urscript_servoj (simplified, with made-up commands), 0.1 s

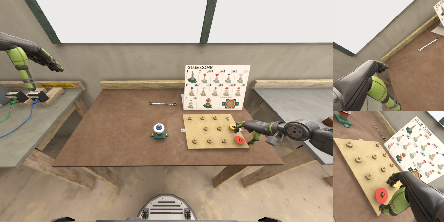R joints 72 91 -92 110 89 -33 -10, 412 -403 50, 2 -1 -100, 90 44 1, 62, tips 15 9 124, 24 85 125, 6 85 125, -10 40 66, -21 39 60. L joints 106 75 -63 103 86 -97 27, 433 391 381, 0 0 -100, -100 0 0, 96, tips 15 12 123, 21 -106 124, 4 -106 125, -13 -107 122, -28 -104 102. Torso joints 454. Base. Head 0 46. Camera 102 0 562, 70 0 -72, 0 -100 0
right: servoj([1.2506, 1.5848, -1.6117, 1.9136, 1.5472, -0.5748, -0.1757])
right: rq_move(91)
right: set_thumb([0.015, 0.009, 0.124])
right: set_index([0.024, 0.085, 0.125])
right: set_middle([0.006, 0.085, 0.125])
right: set_ring([-0.010, 0.040, 0.066])
right: set_little([-0.021, 0.039, 0.060])
left: servoj([1.8496, 1.3015, -1.1074, 1.7985, 1.5030, -1.6984, 0.4724])
left: rq_move(0)
left: set_thumb([0.015, 0.012, 0.123])
left: set_index([0.021, -0.106, 0.124])
left: set_middle([0.004, -0.106, 0.125])
left: set_ring([-0.013, -0.107, 0.122])
left: set_little([-0.028, -0.104, 0.102])
set_torso([0.454])
set_base([0.000, 0.000, 0.0000])
set_head([0.0010, 0.8006])

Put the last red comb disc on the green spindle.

right: servoj([1.2498, 1.5832, -1.6113, 1.9185, 1.5366, -0.5744, -0.1631])
right: set_thumb([0.015, 0.008, 0.124])
right: set_index([0.024, 0.086, 0.125])
set_base([0.000, 0.000, 0.0001])
